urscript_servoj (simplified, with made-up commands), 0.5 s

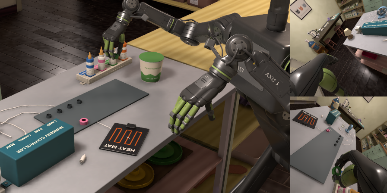R joints -14 63 46 86 86 -88 -43, 350 -585 995, 1 0 -100, 92 40 1, 23, tips 15 26 125, 24 64 125, 6 65 125, -10 43 56, -22 42 51. L joints 92 57 -57 109 74 -98 46, 483 267 1185, 0 0 -100, -100 0 0, 96, tips 15 12 123, 21 -106 124, 4 -106 125, -13 -107 122, -28 -104 102. Torso joints 448. Base. Camera 1068 1164 1840, -39 -78 -48, -90 43 4
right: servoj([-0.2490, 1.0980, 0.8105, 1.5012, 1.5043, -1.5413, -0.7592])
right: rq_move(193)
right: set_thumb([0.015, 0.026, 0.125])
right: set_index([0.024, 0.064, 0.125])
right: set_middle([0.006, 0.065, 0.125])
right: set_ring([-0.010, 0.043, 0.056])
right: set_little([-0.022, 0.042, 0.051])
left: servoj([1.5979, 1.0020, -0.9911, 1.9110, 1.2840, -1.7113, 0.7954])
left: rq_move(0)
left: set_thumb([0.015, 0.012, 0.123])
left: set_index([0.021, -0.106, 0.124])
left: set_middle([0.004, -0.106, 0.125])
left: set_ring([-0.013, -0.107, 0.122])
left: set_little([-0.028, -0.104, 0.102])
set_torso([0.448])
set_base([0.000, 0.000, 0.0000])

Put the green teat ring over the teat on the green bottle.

right: servoj([-0.0947, 1.3915, 0.6365, 0.8845, 1.7112, -1.6632, -1.2307])
right: rq_move(232)
right: set_thumb([0.016, 0.045, 0.120])
right: set_index([0.023, 0.055, 0.123])
right: set_middle([0.006, 0.055, 0.122])
right: set_ring([-0.011, 0.043, 0.055])
right: set_little([-0.021, 0.042, 0.051])
left: servoj([1.5976, 1.0031, -0.9909, 1.9107, 1.2841, -1.7108, 0.7943])
set_base([0.000, 0.000, -0.0004])
